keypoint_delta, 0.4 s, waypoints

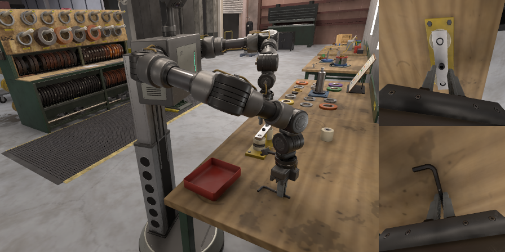R 295 580 684, -1 100 1, 70 0 71, 8. L 331 462 1048, 0 100 0, -64 0 77, 27. Base. Camera 592, -3 40 92, 100 7 0

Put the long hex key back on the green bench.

R500501500485500484516501516 L501508499
